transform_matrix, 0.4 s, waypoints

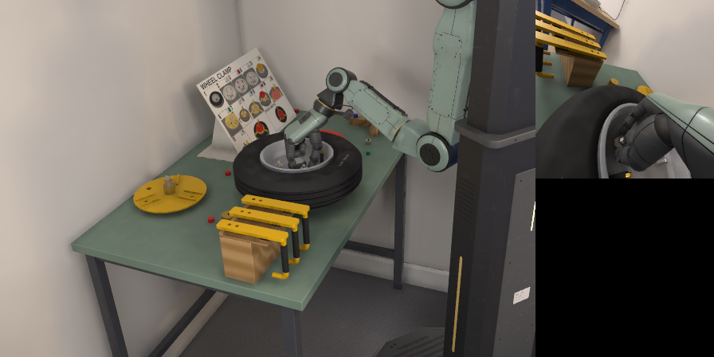R 432 227 848, 0 0 -100, 25 97 0, 11, tips 16 35 149, 25 76 150, 8 54 83, -14 51 75. Base. Camera -956 907 1647, 82 -33 -47, -42 -91 -8
matrix: -0.969 0.249 -0.001 0.432 0.249 0.969 0.003 0.227 0.002 0.002 -1.000 0.848; gripper: 0.011; thumb: 0.016 0.035 0.149; index: 0.025 0.076 0.150; middle: 0.008 0.054 0.083; ring: -0.014 0.051 0.075
base: 0.000 0.000 0.000

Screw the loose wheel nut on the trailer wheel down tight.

matrix: -0.969 0.249 -0.001 0.432 0.249 0.969 0.003 0.227 0.002 0.003 -1.000 0.848; gripper: 0.000; thumb: 0.010 0.048 0.149; index: 0.033 0.063 0.149; middle: 0.008 0.054 0.082; ring: -0.014 0.051 0.074
